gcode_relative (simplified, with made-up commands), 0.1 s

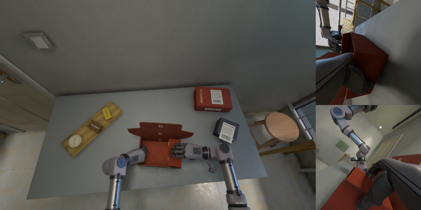R 319 -106 99, 5 68 -73, 5 73 68, 67, tips 15 0 125, 24 82 126, 5 83 125, -14 80 122, -35 80 109. L 357 106 25, 62 -6 -78, 12 99 1, 4, tips 14 -36 123, 21 -56 123, 5 -55 125, -11 -55 121, -30 -55 109. Base. Head 0 63. Camera 223 0 905, 45 0 -89, 0 -100 0

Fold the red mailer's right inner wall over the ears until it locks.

T1 G91 G1 X-0.1 Y-1.1 Z-1.6 A-1.3 B0.0 C0.0 S62.9
T1 M100 (index) -0.2 -1.0 -1.0
T1 M100 (little) 0.3 -1.2 0.0
T2 G91 G1 X0.0 Y0.0 Z0.0 A0.0 B0.0 C0.0 S0.0
